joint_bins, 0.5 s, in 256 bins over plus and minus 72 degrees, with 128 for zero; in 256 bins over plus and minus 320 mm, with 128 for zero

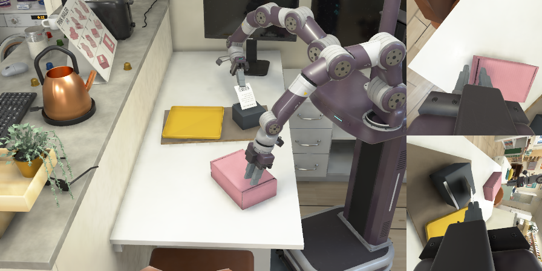R joints 68 55 28 56 -152 -90 -77, 277 -460 170, 20 80 -56, -2 58 81, 0. L joints -8 14 69 57 -1 24 18, 511 130 141, 29 -4 -96, 13 -99 8, 26. Torso joints 716. Base. Camera 1055 1250 1164, -27 -79 -56, -93 35 -5

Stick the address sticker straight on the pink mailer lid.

128 118 127 134 128 123 131 0 128 128 128 128 128 128 128 71 128 128 128 128
